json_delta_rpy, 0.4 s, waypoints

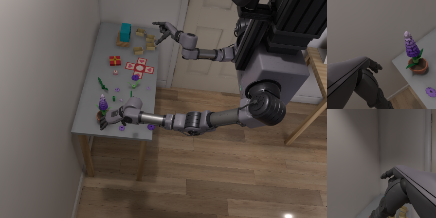R 442 -458 1260, 76 -15 -64, 19 -88 43, 72, tips 15 -12 123, 26 105 125, 5 44 75, -11 40 66, -27 38 60. L 623 -3 992, 0 0 -100, -100 0 0, 96, tips 15 12 123, 26 -105 124, 5 -106 125, -16 -106 122, -40 -102 103. Base. Camera 466 825 2296, -7 -59 -80, -99 -4 11

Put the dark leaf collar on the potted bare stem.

{"right": {"position": {"x": -44.5, "y": -5.6, "z": -37.2}, "rotation": {"roll": 21.7, "pitch": 3.5, "yaw": -15.9}, "grip": 0.74, "thumb": {"thumb_x": 0.0, "thumb_y": 0.3, "thumb_z": 0.1}, "index": {"index_x": 0.0, "index_y": -0.7, "index_z": -0.1}, "middle": {"middle_x": 0.0, "middle_y": 0.0, "middle_z": 0.4}, "ring": {"ring_x": 0.2, "ring_y": 0.0, "ring_z": -0.1}, "little": {"little_x": 0.3, "little_y": 0.1, "little_z": -0.1}}, "left": {"position": {"x": 0.0, "y": 0.2, "z": 0.0}, "rotation": {"roll": 0.1, "pitch": 0.0, "yaw": 0.0}}}
